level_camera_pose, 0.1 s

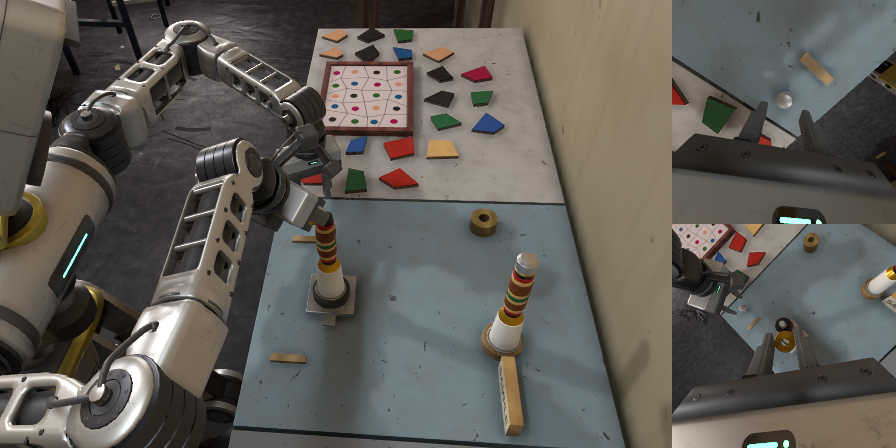R -69 605 578, 36 82 44, 77 0 -64, 28. L -87 791 800, 0 100 0, -94 0 -35, 45. Base. Camera 848, -4 74 67, 100 5 0
R483651394536582544577500436028 L478698450500600500406500465045 B500500500

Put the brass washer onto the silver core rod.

R483651395537582544577500436000
